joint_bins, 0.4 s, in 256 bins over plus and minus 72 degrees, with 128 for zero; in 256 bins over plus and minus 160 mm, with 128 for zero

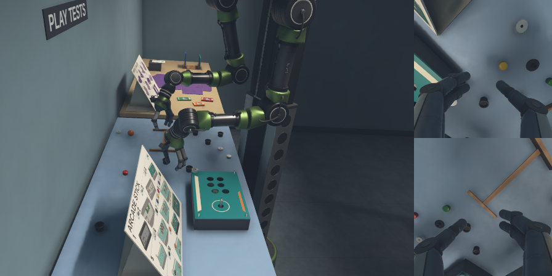R joints 8 -26 120 22 -60 144, 357 -222 144, 0 1 -100, -93 -38 0, 57, tips 0 -37 145, 12 36 147, -12 36 147. L joints -17 -5 96 34 -69 120, 431 50 101, -1 0 -100, 31 -95 0, 45, tips 0 32 146, 12 -30 147, -12 -31 146. Torso joints 844. Base. Camera 964 1055 820, -50 -73 -46, -85 53 8

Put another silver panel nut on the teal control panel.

145 148 110 133 121 117 115 128 128 128 128 128 128 128 128 128 125 150 92 118 154 151 92 128 128 128 128 128 128 128 128 128 128 128 128 128
